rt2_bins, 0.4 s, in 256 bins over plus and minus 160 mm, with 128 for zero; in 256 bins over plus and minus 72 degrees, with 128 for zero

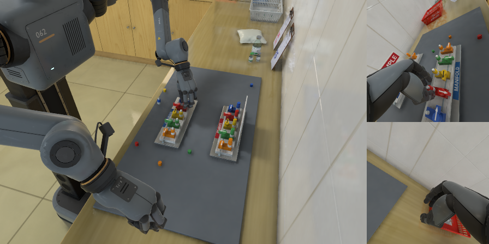R 612 -352 250, 1 1 -100, 100 3 1, 28, tips 17 24 123, 25 68 125, 6 69 124, -13 40 67. L 457 217 80, 0 0 -100, -74 67 0, 23, tips 17 -27 123, 25 -66 125, 6 -66 125, -13 -40 67. Base. Camera 786 -545 755, -29 66 -69, 92 40 0

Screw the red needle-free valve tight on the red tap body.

0 128 128 128 128 128 128 181 128 128 128 128 128 128 128 128 128 128 128 128 128 127 127 129 128 179 196 128 128 128 128 128 128 128 128 128 128 128 128 128 128 128
